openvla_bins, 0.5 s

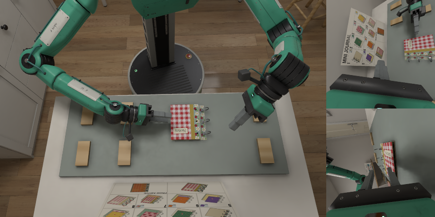R 15 37 935, 97 10 23, -25 38 89, 40. L 210 50 692, -51 70 50, 13 -51 85, 0. Base. Camera 953, -4 -38 -92

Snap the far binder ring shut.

151 129 119 103 89 165 117 128 128 128 128 128 128 0 128 128 128
